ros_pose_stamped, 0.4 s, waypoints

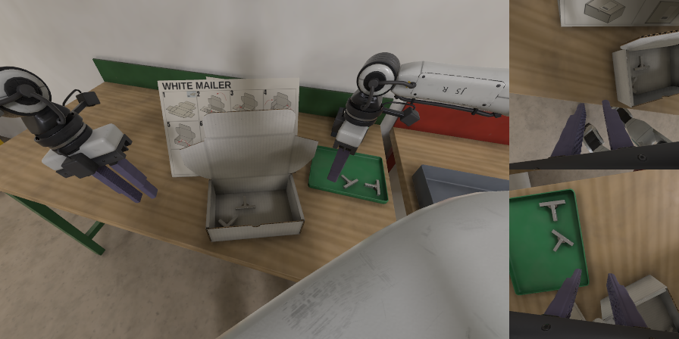R 360 -423 124, 0 1 -100, -46 89 1, 45. L 505 37 162, -13 -28 -95, -40 -86 31, 30. Base. Head -30 48. Camera 138 -39 555, 58 -33 -74, -50 -87 0
right_pose: {position: {x: 0.3597, y: -0.4230, z: 0.1245}, orientation: {x: -0.234, y: 0.972, z: 0.006, w: 0.000}}
right_gripper: {position: 0.0455}
left_pose: {position: {x: 0.5048, y: 0.0371, z: 0.1623}, orientation: {x: 0.965, y: -0.212, z: -0.033, w: 0.153}}
left_gripper: {position: 0.0299}
base: {forward: 0.0000, left: 0.0000, turn_left: 0.000}
head: {pan: -0.523, tilt: 0.839}

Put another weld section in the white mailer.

right_pose: {position: {x: 0.3753, y: -0.5069, z: 0.1132}, orientation: {x: -0.042, y: 0.999, z: 0.000, w: -0.001}}
left_pose: {position: {x: 0.5047, y: 0.0373, z: 0.1624}, orientation: {x: 0.965, y: -0.212, z: -0.033, w: 0.153}}
head: {pan: -0.521, tilt: 0.838}
